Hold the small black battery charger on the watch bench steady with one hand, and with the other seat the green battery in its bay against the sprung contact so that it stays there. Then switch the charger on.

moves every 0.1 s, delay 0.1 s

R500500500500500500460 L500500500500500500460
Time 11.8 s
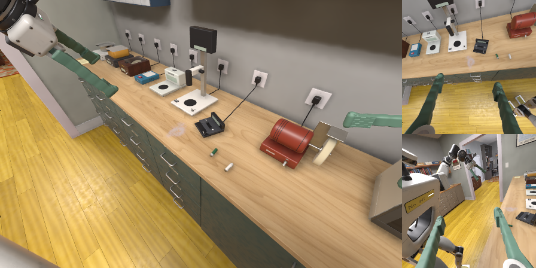C543 R569543300402519510512508599124e657564225 L436540355529581551557528423124e353483274

R499502503500501500460 L500504502501501499460
R496506508500502499460 L499511506502501497460
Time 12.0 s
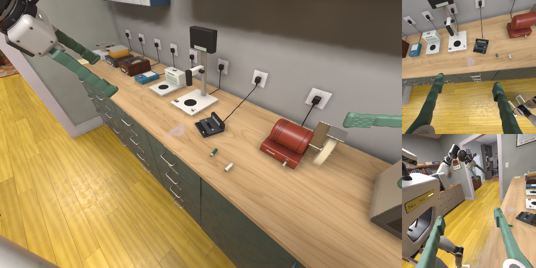C543 R569543301402519511512507599124e657564225 L436540355529581551557528423113e352484274

R492512516499505498500 L497522512503503494460
R487517525499507497460 L495533518505504492460
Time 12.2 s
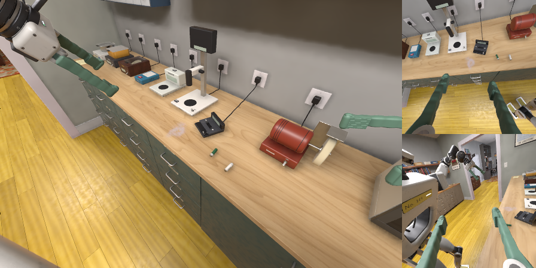C543 R567546304403520514515508599102e656565227 L435544357533578552557528422085e348490276

R484521530499508497460 L495541522506505491460
R485522532499509497460 L497544523506505490469e478577508
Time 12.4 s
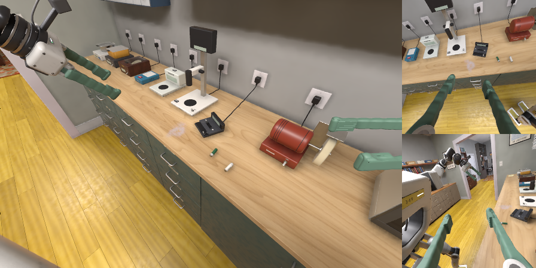C543 R564550310404522519521508597074e655567230 L434553362540574554556528421057e343505278

R486523531498510497466 L501545522506504490500e486580507
R486522530499509498500e495508506 L506544520505504491500e494580509
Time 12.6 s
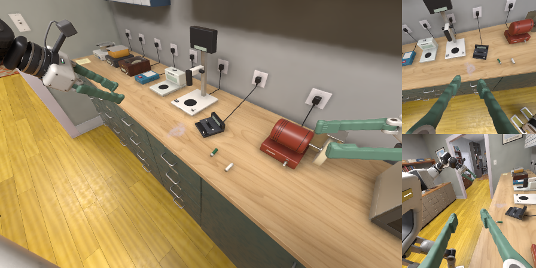C543 R561555316406525525528509596045e653569232 L434562366547568556555527421040e340522279

R486522530499509498500e489513515 L509544520504503492500e500572508
R486522532499509497500 L510547520502501493500e503551503
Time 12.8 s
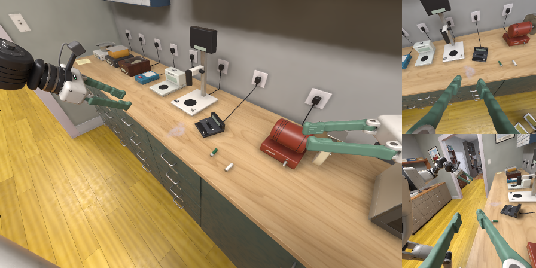C543 R557559323408526530533509594040e651571236 L436572371553564556554525420040e339537281

R485521532499509497500 L514544519501500494500e507542507
R487519528499508498500 L516538515e511545511
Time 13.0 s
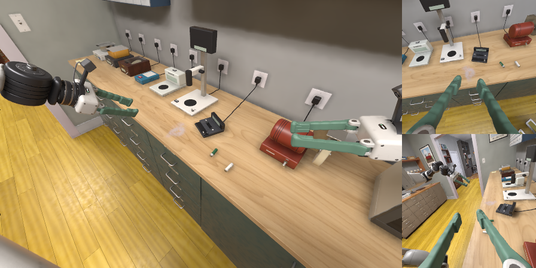C543 R554564330411528536539509592040e648574239 L439582375556561556555524420040e341546282

R489517524499507498500 L519532511500499497500e514541513
R489516525500507498500 L521531510498498498500e517533516
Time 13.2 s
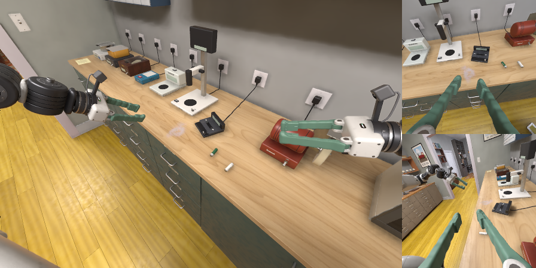C543 R551567335413530540544509589040e645576242 L443588378557560557556522420040e344555285

R487521528499508498500 L526538509496497499500
R485522532499509498500 L533538510495496501500
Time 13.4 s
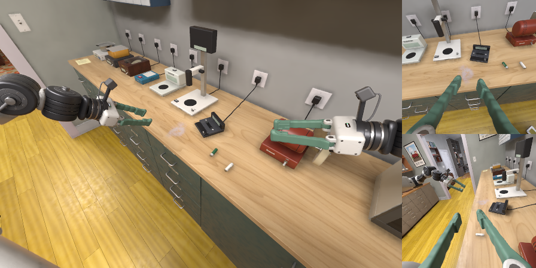C543 R548572341416531544549509587040e642578246 L448596380556561556558520421040e348563290

R485524533499510497500 L538538507493494502500
R486522533499510498500 L542533504492493503500
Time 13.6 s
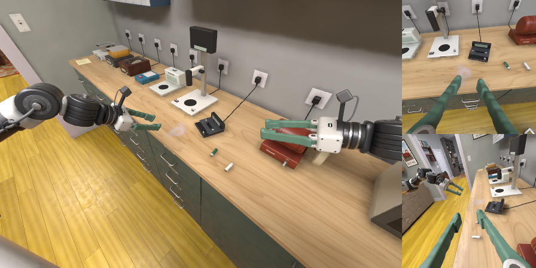C543 R544578349420533550556508583040e639581249 L458606382553565555561515423040e357572296

R486522531500509498500 L544530500491493505500
R488519527500508498500 L546526497489492506500
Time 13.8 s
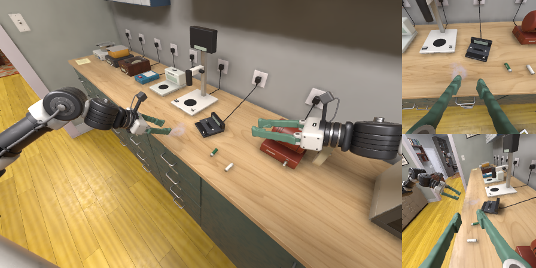C543 R542581354423534554560508580040e635583253 L465611382549569553564513424040e367579304

R491514520500506498500 L548523495489491507500
R495508511500504499500 L546518494489491507500
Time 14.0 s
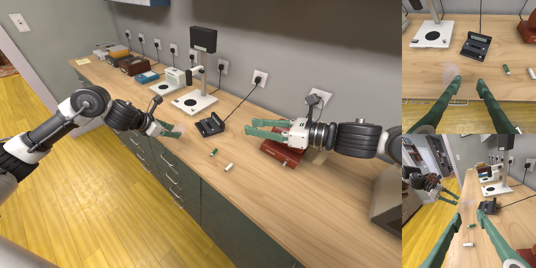C543 R539584359426535557563507577040e632585255 L475616381543575550568509427040e380581314

R498503504 L540513493490493506500e555489537
L535509492491494505500e541472534
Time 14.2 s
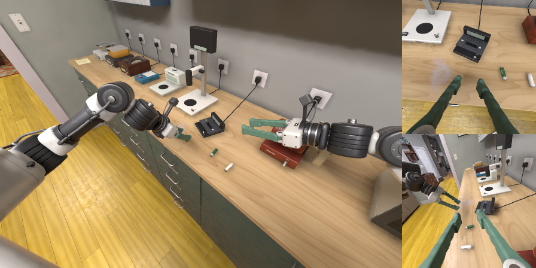C543 R539585360427535558564507576040e631585255 L484619380537581546571507430040e392580322

L532508491492494505500e536460533
R500500500 L533506491491494506500e540455532
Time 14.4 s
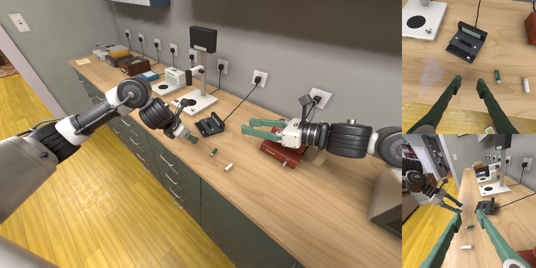C543 R539585360427535559565507576040e631585256 L493621378531585542575505434040e400572329

L534506489490494506500e546456528
L537505487489494505500e551457522
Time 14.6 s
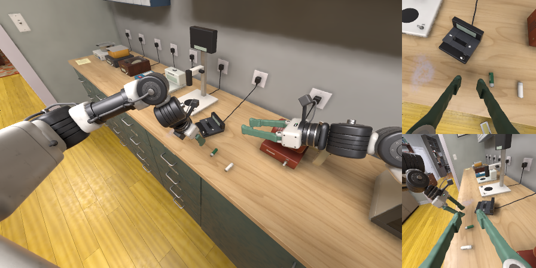C543 R539585360427535559565507576040e631585255 L499622377527588538577504436040e409562335

L540503484489493505500e557459517
L536500485490494505500e553465511
